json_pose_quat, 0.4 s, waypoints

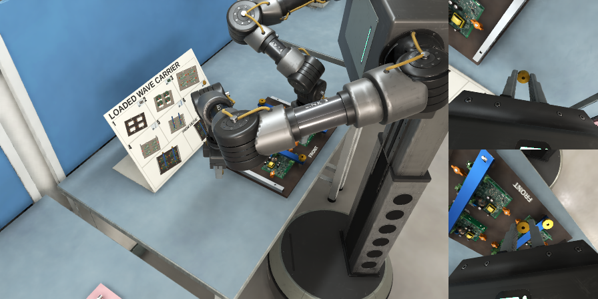R 222 -38 94, 0 -1 -100, -42 91 -1, 24. L 491 115 96, 0 0 -100, 1 100 0, 24. Base. Camera 447 926 1049, 2 -69 -73, -100 -2 -1
{"right": {"position": [0.222, -0.038, 0.094], "rotation": [0.001, 0.215, -0.977, 0.004], "gripper": 0.024}, "left": {"position": [0.491, 0.115, 0.096], "rotation": [0.002, 0.003, 1.000, -0.001], "gripper": 0.024}, "base": [0.000, 0.000, 0.000]}

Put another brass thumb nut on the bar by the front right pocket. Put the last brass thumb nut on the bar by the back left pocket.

{"right": {"position": [0.222, -0.040, 0.094], "rotation": [0.000, 0.215, -0.977, 0.003], "gripper": 0.000}, "left": {"position": [0.491, 0.111, 0.097], "rotation": [0.003, 0.003, 1.000, 0.000], "gripper": 0.000}, "base": [-0.021, 0.002, -0.183]}
